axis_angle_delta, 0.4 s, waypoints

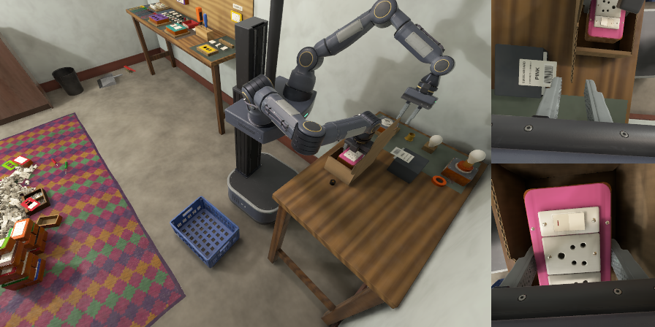R 484 10 65, 2 18 -98, 99 -12 -1, 81. L 571 170 231, -4 -34 -94, -99 11 0, 28. Base. Camera 603 -866 856, -44 48 -76, 74 68 0

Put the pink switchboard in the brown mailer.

right position: 0.0 0.0 -2.9; rotation: 0.05 -0.95 -0.31 0.1; gripper: 9.6
left position: 0.0 0.0 0.0; rotation: 0.12 0.99 0.00 0.1
base: 0.0 0.0 0.0
